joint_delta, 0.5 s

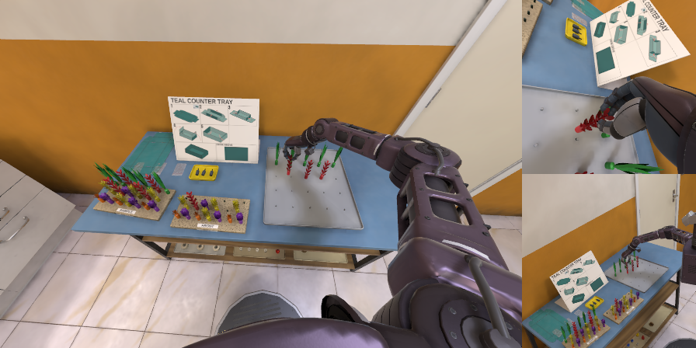R joints 77 49 -92 70 102 -41 -26, 601 -240 144, 0 0 -100, 77 64 0, 12, tips 12 27 104, 20 52 105, 5 51 105, -8 34 52, -17 33 47. Torso joints 730. Base. Head -12 50. Camera 127 -19 646, 63 -13 -77, -20 -98 0

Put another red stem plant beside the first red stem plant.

R593425405666284518886488t502511497i499495499m500495498r500500498l500500497 T499
